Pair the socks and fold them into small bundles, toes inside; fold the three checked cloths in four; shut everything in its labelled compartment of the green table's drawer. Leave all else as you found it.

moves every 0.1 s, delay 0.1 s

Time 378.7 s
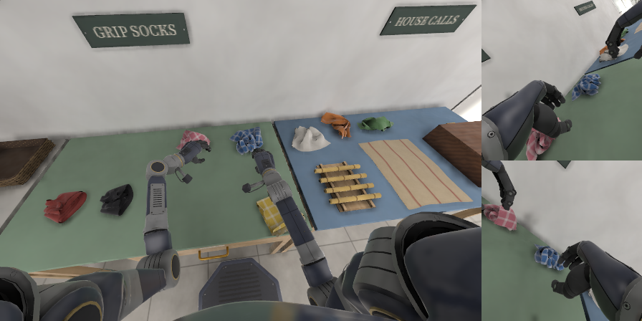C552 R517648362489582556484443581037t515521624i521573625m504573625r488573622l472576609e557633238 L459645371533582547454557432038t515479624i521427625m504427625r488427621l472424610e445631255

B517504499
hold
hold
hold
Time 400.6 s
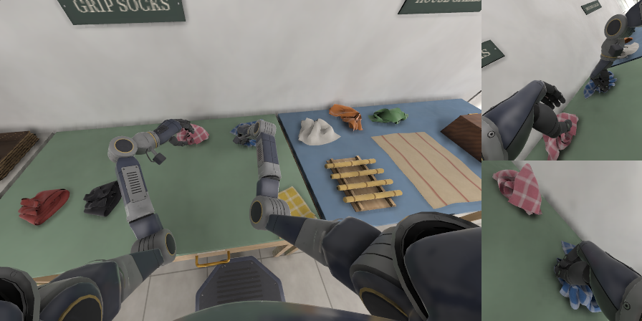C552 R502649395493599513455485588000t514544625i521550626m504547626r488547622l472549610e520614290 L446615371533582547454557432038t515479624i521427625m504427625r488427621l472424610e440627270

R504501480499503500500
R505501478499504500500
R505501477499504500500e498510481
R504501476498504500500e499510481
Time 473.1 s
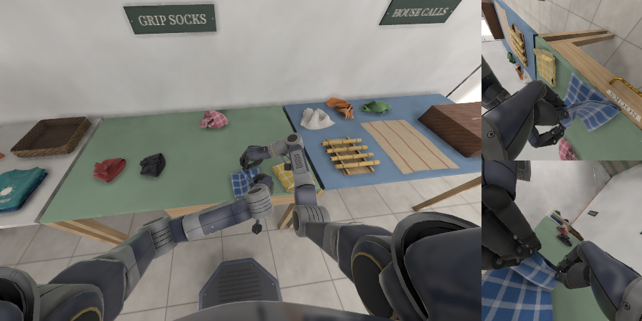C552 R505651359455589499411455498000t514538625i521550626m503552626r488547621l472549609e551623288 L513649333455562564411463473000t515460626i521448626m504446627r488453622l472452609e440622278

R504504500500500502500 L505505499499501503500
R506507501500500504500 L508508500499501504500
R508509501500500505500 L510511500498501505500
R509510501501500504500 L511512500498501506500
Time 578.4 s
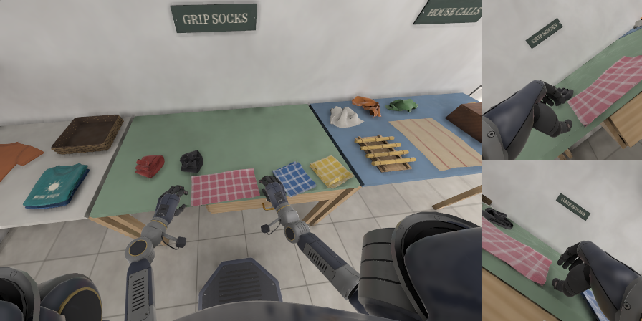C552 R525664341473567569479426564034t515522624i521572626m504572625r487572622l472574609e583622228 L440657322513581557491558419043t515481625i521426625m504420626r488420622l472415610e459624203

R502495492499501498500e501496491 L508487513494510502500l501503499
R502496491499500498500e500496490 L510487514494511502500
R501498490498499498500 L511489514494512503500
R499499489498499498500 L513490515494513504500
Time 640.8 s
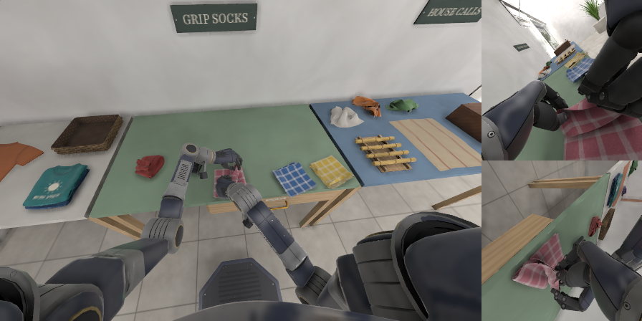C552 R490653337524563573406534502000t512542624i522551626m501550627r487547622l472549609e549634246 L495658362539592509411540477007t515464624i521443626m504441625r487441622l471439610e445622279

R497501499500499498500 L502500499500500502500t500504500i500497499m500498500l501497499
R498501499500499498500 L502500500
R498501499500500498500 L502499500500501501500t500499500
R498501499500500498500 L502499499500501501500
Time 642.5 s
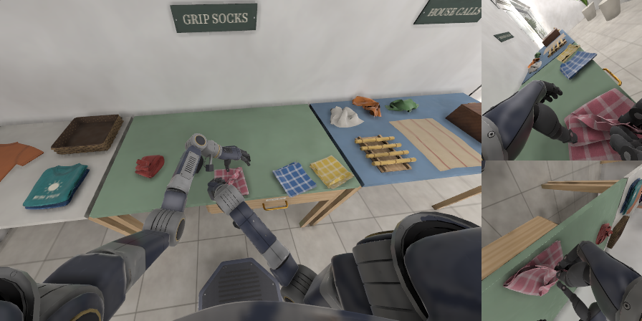C552 R483656336531559575412548499000t512543624i522551626m501550627r487547622l472549609e539633247 L497656363522597504405523479088t515505625i521402625m504402625r487402622l473403606e446619284

R494503499500499497500 L502498500499501506500l500499500
R494503499500499497500e489498498 L502498500499501506500
R494503498501499497500 L501498499499501506500
R494503497500499497500 L501499499499501506500
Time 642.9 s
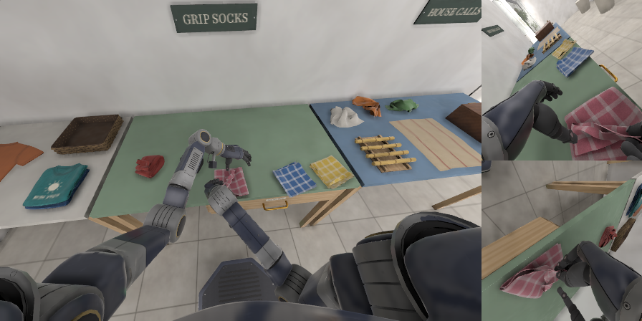C552 R480658336534557575415552498000t512543624i522551626m501550627r487547622l472549609e535633247 L497656363513599503403513480089t515505625i521402625m504402625r487401622l472402605e447617286

R494503498500500497500 L501499500499501506500
R494504499500500498500 L501498500499501506500
R495504499500499498500 L501499499499501506500
R495504499501499497500 L501499499499500506500
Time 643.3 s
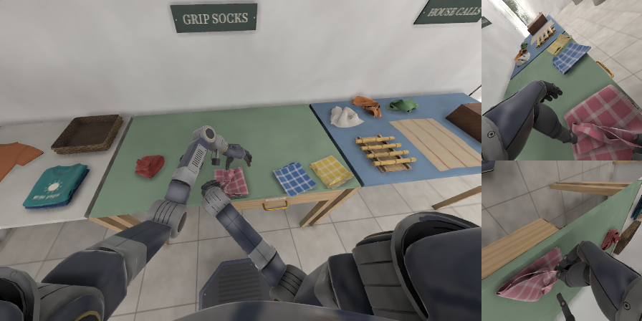C552 R477660335535556575417556498000t512543624i522551626m501550627r487547622l472549609e532632247 L497655363504600501402504481089t515505625i521402625m504402625r487401622l472402606e448614289

R495503498 L501499499499500506500
R495504498500500498500 L500499499499501507500
R495504498500499497500 L500499499499501507500
R495504499500499497500 L500499500499501506500
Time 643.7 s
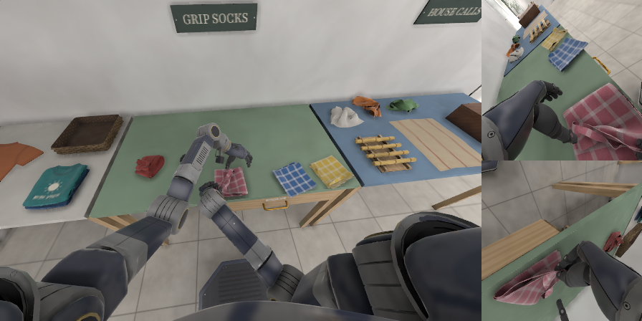C552 R475662335537554576419559497000t512543624i522551626m501550627r487547622l472549609e530631247 L496655363494600499402494482089t515505625i521402625m504402625r487401622l472402606e449612291

R496503499 L500499499499501506500
R497502499500500499500
L500499499
hold
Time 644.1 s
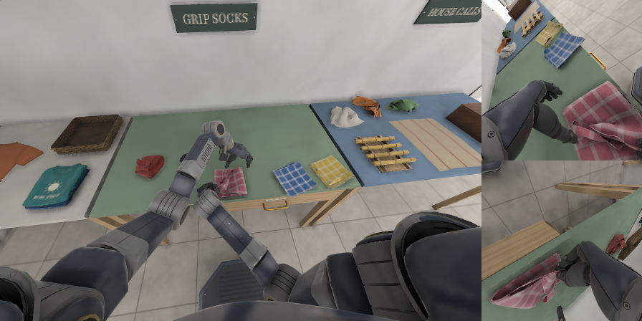C552 R473663335538553576421561497000t512543624i522551626m501550627r487547622l472549609e527631247 L496655363486599498402486484089t515505625i521402625m504402625r487401622l472402606e450610293

hold
L497502498499500501500t500497500i500504500m500504500r500504500l500504502
L493506497499501502500t500489500i500511500m500511500r500511500
L489508496500502502500r500505500l500504502
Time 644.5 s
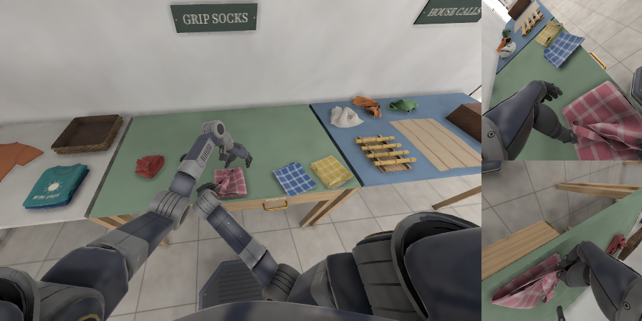C552 R473663335538553576421561497000t512543624i522551626m501550627r487547622l472549609e527631247 L495656363486599497402486484087t515505625i521403625m504402625r487402622l472403606e450610293

L487509496500502503500t500493499i500504500m500505500r500505500l500504502
L486508496500501503500i500502500m500502500r500503500l500504502
L485506497499501503500t500499500i500502500
L485503497500502503500t500494500i500505500m500503500
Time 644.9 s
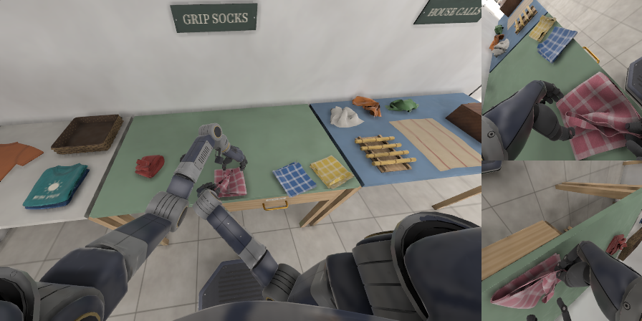C552 R473663335538553576421561497000t512543624i522551626m501550627r487547622l472549609e527631247 L490659362482598497403482486067t515494624i521411625m504412625r487410622l472409609e448611292

L485500498t499500500i500501500m500501500
L485499498500501500500t500501500i500499500
L486499498500501500500m500499500
L486499498500501500500
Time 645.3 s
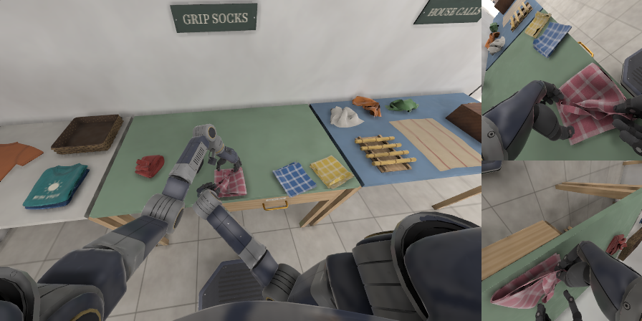C552 R473663335538553576421561497000t512543624i522551626m501550627r487547622l472549609e527631247 L483660362480598498403479488064t515492624i521414625m504414625r487412622l472410609e445612291

L486498498500502500500
L486498499
L486499499500501501500
L486500499
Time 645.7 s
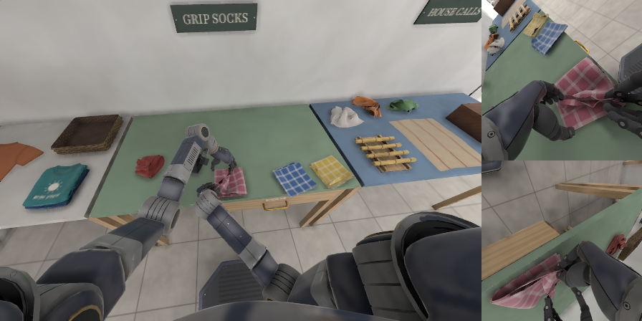C552 R473663335538553576421561497000t512543624i522551626m501550627r487547622l472549609e527631247 L476660361480598498403480490065t515493624i521413625m504413625r487412622l472410609e442613290

L486501499500501500500
L486503499500502500500
L487504499
L487503499500501500500
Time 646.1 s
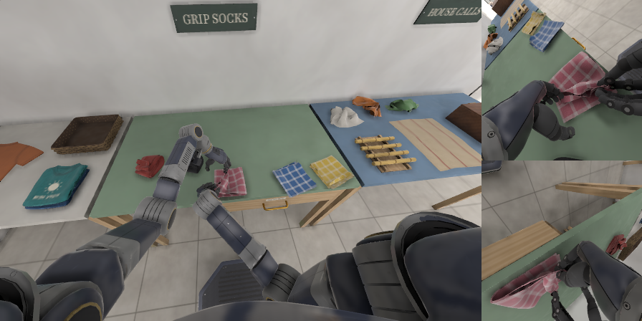C552 R473663335538553576421561497000t512543624i522551626m501550627r487547622l472549609e527631247 L470661361479598498403479492065t515493624i521413625m504413625r487412622l472410609e440613290

L487502499500502500500
L486502499
L486501499500501500500
L486501498500502500500
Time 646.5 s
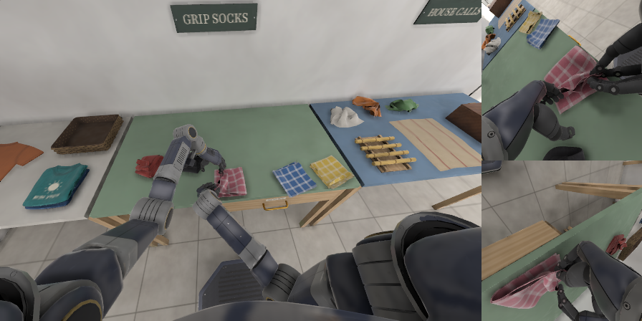C552 R473663335538553576421561497000t512543624i522551626m501550627r487547622l472549609e527631247 L464662361479598499402479494065t515493624i521413625m504413625r487412622l472410609e438613289

L486501499
L487501499500501500500
L488501498500501500500
L490500498
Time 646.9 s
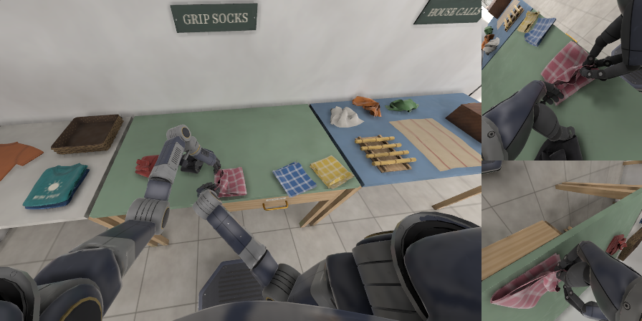C552 R473663335538553576421562497000t512543624i522551626m501550627r487547622l472549609e528631247 L458663361480598499402480496065t515493624i521413625m504413625r487412622l472410609e435613289

L493500498500501501500
L496499499
hold
hold
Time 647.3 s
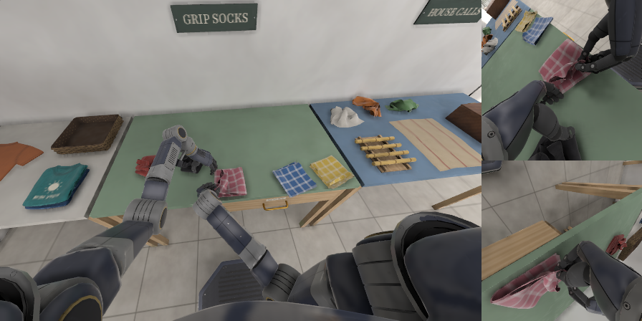C552 R473663335538553576421562497000t512543624i522551626m501550627r487547622l472549609e528631247 L454663361479598499402479498065t515493624i521413625m504413625r487412622l472410609e434613289

hold
L502497499500500497500t500492500i500508500m500508500r500508500l500509500
L504494499500499493500t500488500i500512500m500512500r500512500l500512500
L506492499501498490500t500489500i500512500m500512500r500512500l500511500
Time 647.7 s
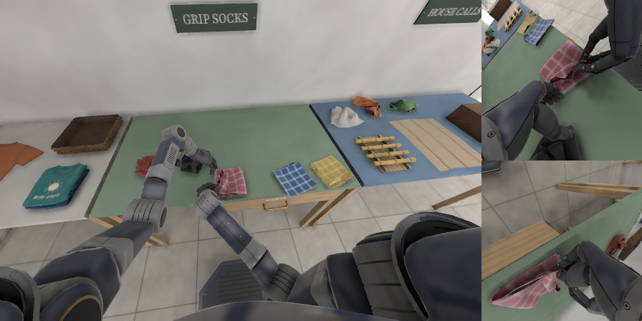C552 R473663335538553576421562497000t512543624i522551626m501550627r487547622l472549609e527631247 L455663361482598499402482497057t515490625i521417626m504417626r487416622l472416610e434613289

L507492499501498488500t500500499i500501500m500501500l500504500
L508492499501498487500t500492499i500504499m500502499r500505500l500504500
L510493499501498486500t500499500i500503500m500504500
L510495499501498485500t500497500i500504500m500505500
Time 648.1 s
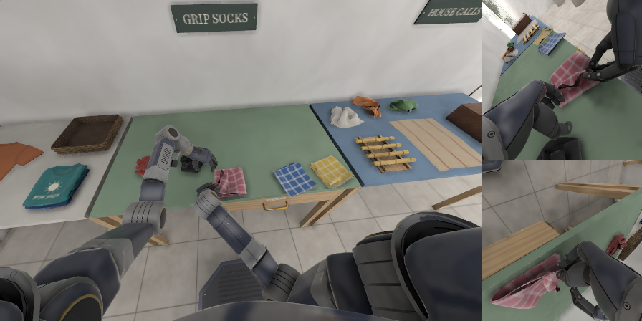C552 R473663335538553576421562497000t512543624i522551626m501550627r487547622l472549609e528631247 L458659361501600500400501494041t515481624i521425625m504424625r487427622l472425609e433614288

L510497499501498485500t500496500i500502500m500501500
L511498499501498486500t501483497i500508499m500503499
L512499499501498486500t500498500i500502500m500501500
L513501499502498486500t500504500i500498500
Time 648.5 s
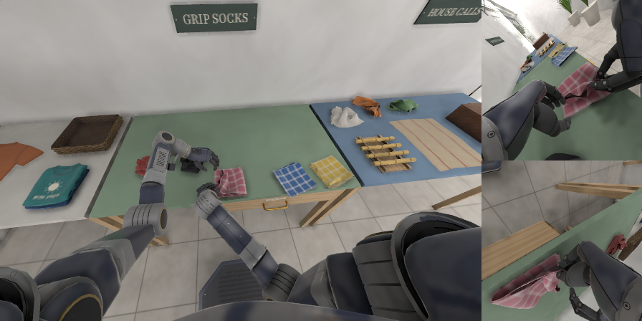C552 R473663335538553576421562497000t512543624i522551626m501550627r487547622l472549609e528631247 L464658361523597502403523491026t516471623i521432625m504429625r487428622l472426609e434615287

L515503499502498486500t499508502
L516506499502499486500m500499500
L516508499502499486500
R501500499 L513508500502498488500
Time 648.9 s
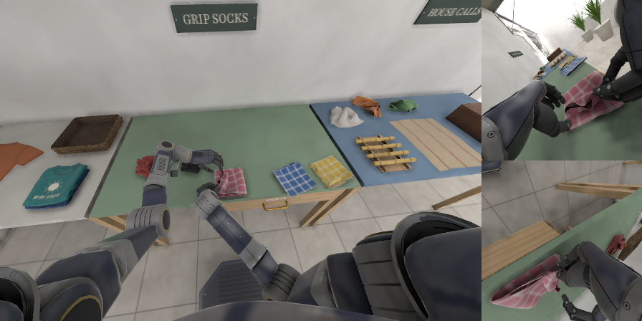C552 R473663335538553576421562497000t512543624i522551626m501550627r487547622l472549609e528631247 L471660361543590505411544490035t515478625i521428625m504428625r487428622l472426609e436616286

L511508500501498490500
L509507499501499494500
L507507499
L504506499500500500500
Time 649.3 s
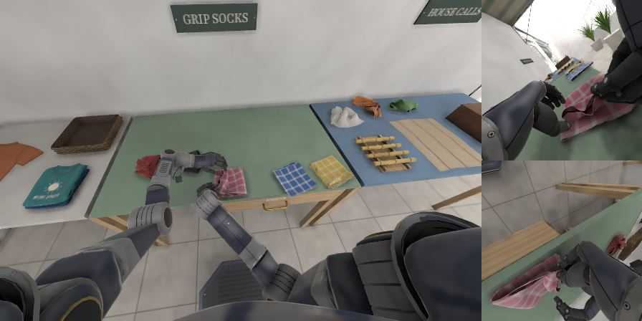C552 R473663335538553576421561497000t512543624i522551626m501550627r487547622l472549609e528631247 L475664362554584507417555489036t515478625i521428625m504428625r487428622l472426609e437615287

L502503499
L501501499
L501500499
hold
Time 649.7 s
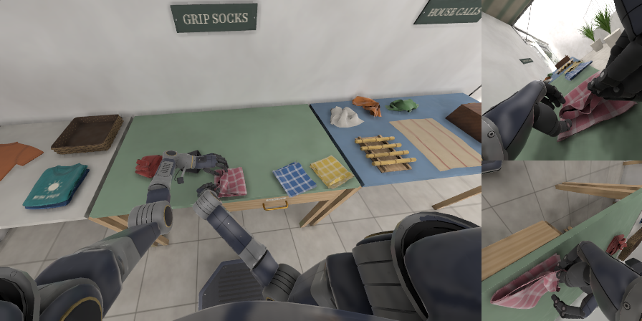C552 R473663335538553576421562497000t512543624i522551626m501550627r487547622l472549609e528631247 L476665362554584507417554489036t515478625i521428625m504428625r487428622l472426609e437615288

hold
Lt500493499i500504500m500505500r500505500l500505500
hold
L501500499t500494500i500504500m500505500r500505500l500505500
Lt500497500i500504500m500505500r500505500l500505500
L501499499t500497500i500504500m500505500r500505500l500505500
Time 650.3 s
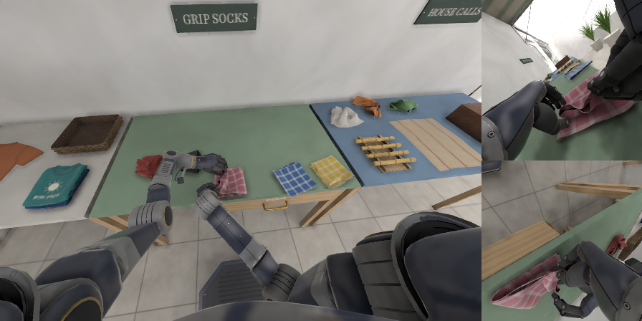C552 R473663335538553576421562497000t512543624i522551626m501550627r487547622l472549609e528631247 L476666362554584507417554489024t515472624i521432625m504433625r487433622l472431609e437615288

Lt500496500i500504500m500505500r500505500l500505500
Li500504500m500505500r500505500l501505500
Lt500496500i500504500m500505500r500505500l501505500
Lt500496500i500504500m500505500r500505500l500505500
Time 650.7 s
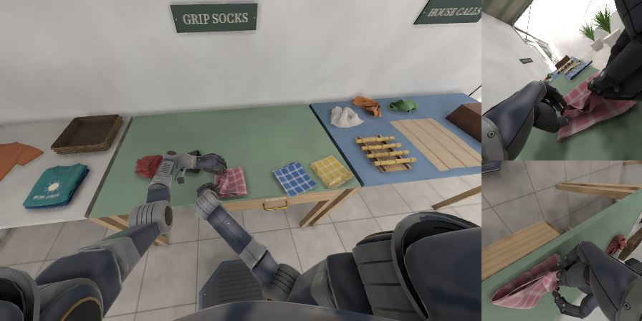C552 R473663335538553576421562497000t512543624i522551626m501550627r487547622l472549609e528631247 L476666362554584507417554489014t515468624i521437625m504440625r487440622l472438609e437615288

Lt500496500i500504500m500505500r500505500l500505500
Lt500496500i500504500m500505500r500505500l500505500
Lt500495500i500504500m500505500r500505500l500505500
Lt500495500i500504500m500505500r500506500l500505500
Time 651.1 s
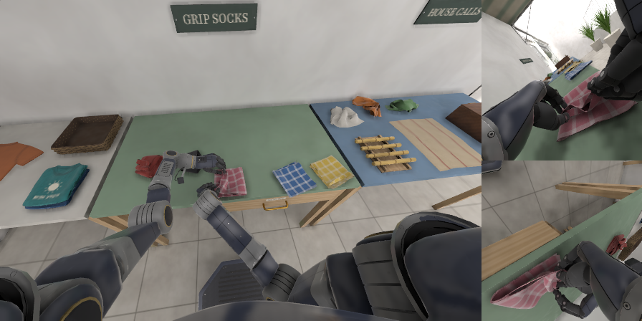C552 R473663335538553576421562497000t512543624i522551626m501550627r487547622l472549609e528631247 L476666362554584507417554489004t515463624i521442625m504446626r487446622l472444609e437615288

Lt500495500i500505500m500506500r500506500l500505500
Lt500494500i500505500m500506499l500505500
Lt500492500i500506500
Lt500496499i500507499
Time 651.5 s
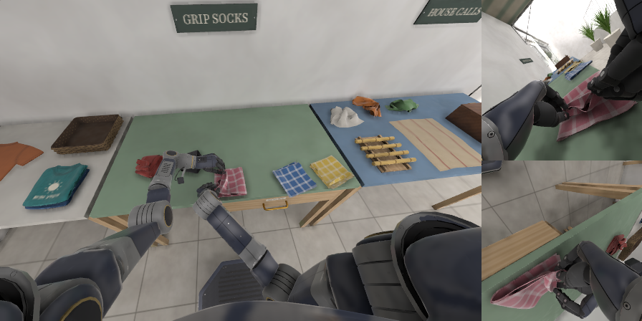C552 R473663335538553576421562497000t512543624i522551626m501550627r487547622l472549609e528631247 L476666362554584507417554489000t515462626i521445626m504449627r487452622l472450610e437615288

Lt500495498i500507498m500503498
Lt501479494i499512496m501508497
Lt503466487i498515493m501510495
Lt505457481i497519491m502513493
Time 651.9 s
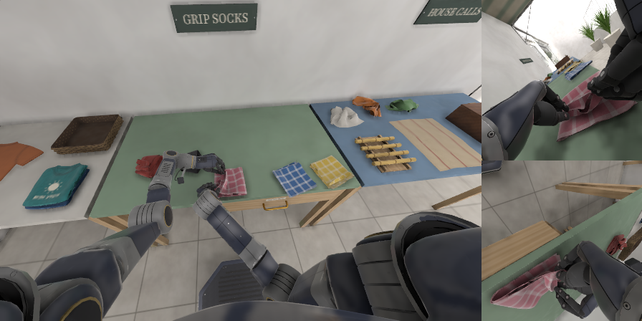C552 R473663335538553576421562497000t512543624i522551626m501550627r487547622l472549609e528631247 L476666362554584507417554489000t514462627i521450626m504450627r487453622l472451609e437615288

hold
hold
L501499499
Lm503509495
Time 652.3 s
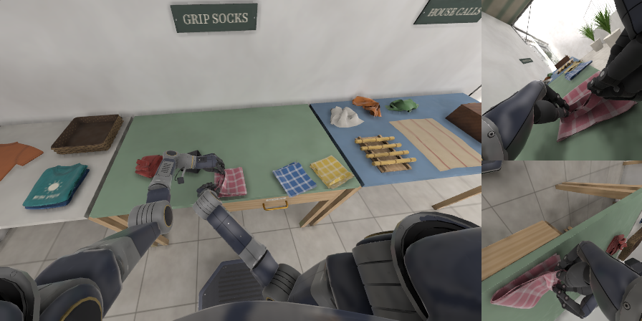C552 R473663335538553576421562497000t512543624i522551626m501550627r487547622l472549609e528631247 L476666362554584507417554489000t516457626i523446627m502453625r487453622l472451609e437615288

L502500499
hold
Lm501510494
L501499499
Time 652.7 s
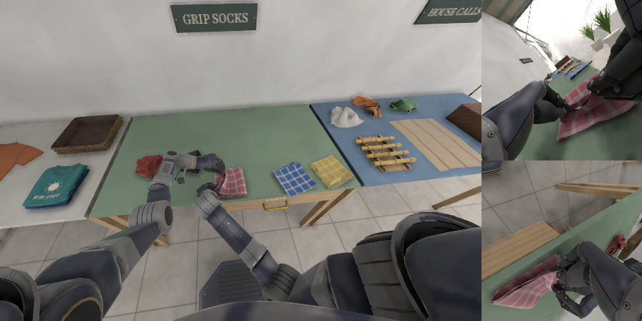C552 R473663335538553576421562497000t512543624i522551626m501550627r487547622l472549609e528631247 L477666362554584507417554489000t516457626i524446627m505452626r487453622l472451609e438615288

L501500499
L502500499
hold
hold
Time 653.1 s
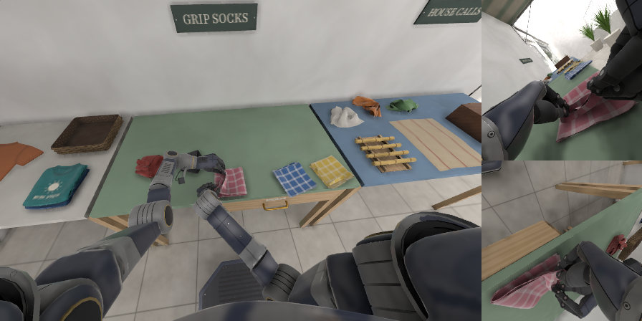C552 R473663335538553576421562497000t512543624i522551626m501550627r487547622l472549609e528631247 L477666362554584507417554489000t516457626i524446627m503452626r487453622l472451609e438615288

L501500499
hold
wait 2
L500498500
L498497500500499500500
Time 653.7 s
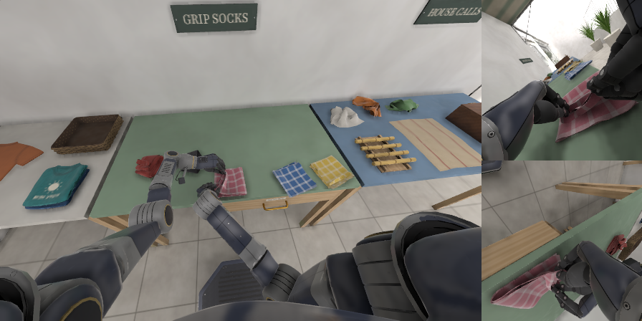C552 R473663335538553576421562497000t512543624i522551626m501550627r487547622l472549609e528631247 L477666362554584507417554489000t516457626i524446627m503452626r487453622l472451609e438614288

L496496500500498500500
L496496500500497500500
L495496501500496500500
L494497501500496500500
